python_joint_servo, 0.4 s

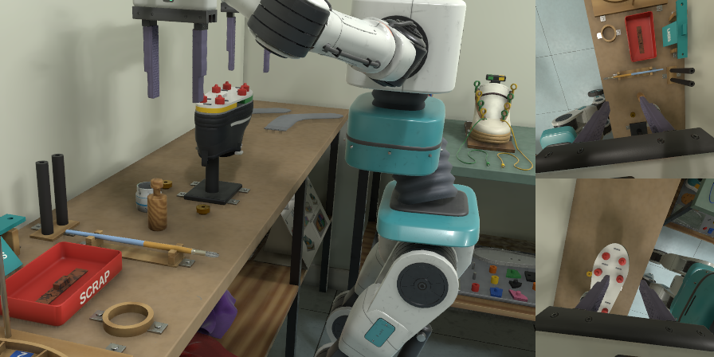R joints 147 11 -126 98 -34 72 139, 389 -40 285, 0 0 -100, -99 -17 0, 69. L joints 120 69 -93 104 108 -111 -52, 393 363 291, 0 0 -100, 100 -1 0, 70. Torso joints 345. Base. Camera -19 1282 485, 24 -91 -32, -96 -27 4
right.servo_j([2.567, 0.184, -2.202, 1.711, -0.594, 1.255, 2.421])
right.gripper.move(0.069)
left.servo_j([2.103, 1.196, -1.627, 1.822, 1.883, -1.940, -0.902])
left.gripper.move(0.070)
torso.move(0.345)
base.move(0.000, 0.000, 0.000)

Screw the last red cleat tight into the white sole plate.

right.servo_j([2.669, 0.459, -2.106, 1.977, -0.653, 1.358, 2.529])
left.servo_j([2.103, 1.197, -1.627, 1.819, 1.883, -1.941, -0.905])
torso.move(0.344)
